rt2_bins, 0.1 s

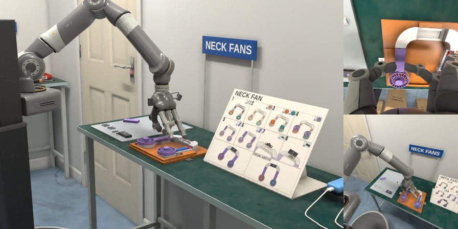R 369 -467 859, 1 0 -100, -26 -97 0, 18, tips 0 -22 158, 30 119 162, 0 19 159, -30 120 161. Camera -984 -1645 1378, 75 62 -24, 64 -77 1

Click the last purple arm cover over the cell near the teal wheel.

0 131 134 136 127 129 140 197 128 128 128 128 128 128 128 128 128 128 128 128
